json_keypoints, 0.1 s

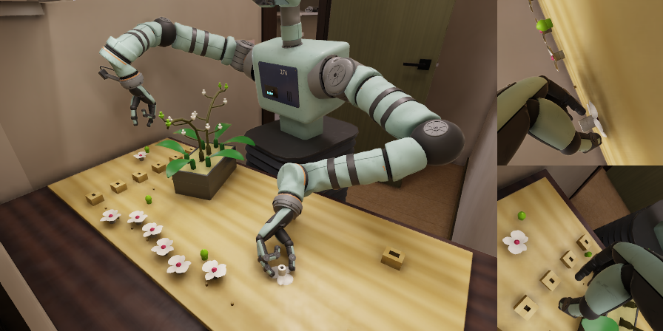R 539 -150 182, 35 18 -92, -90 -21 -38, 17, tips 13 19 105, 12 61 105, 6 36 62. L 491 427 29, 30 81 -50, -94 34 -1, 18, tips 13 -18 105, 13 -60 105, 5 -37 63. Base. Camera 759 692 474, -52 -70 -49, -80 61 -3
{"right": {"points": [497.3, -170.8, 292.3, 556.3, -145.9, 189.1, 522.6, -153.6, 174.8], "thumb": [13.1, 18.6, 104.6], "index": [12.4, 61.0, 105.0], "middle": [5.7, 36.1, 62.1]}, "left": {"points": [455.1, 329.4, 88.4, 473.0, 433.5, 28.5, 508.6, 420.7, 28.9], "thumb": [12.6, -17.9, 104.5], "index": [12.8, -60.2, 105.1], "middle": [5.3, -36.5, 62.5]}, "base": [0.0, 0.0, 0.000]}

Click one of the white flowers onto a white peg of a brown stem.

{"right": {"points": [497.2, -170.9, 292.3, 556.3, -145.9, 189.2, 522.4, -153.7, 174.8], "thumb": [13.3, 18.5, 104.6], "index": [12.4, 60.9, 105.0], "middle": [5.7, 36.1, 62.3]}, "left": {"points": [454.9, 329.1, 88.3, 475.9, 432.2, 28.4, 505.6, 421.5, 28.7], "thumb": [12.6, -23.9, 104.5], "index": [12.8, -56.2, 105.1], "middle": [5.2, -36.6, 62.9]}, "base": [0.0, 0.1, 0.000]}
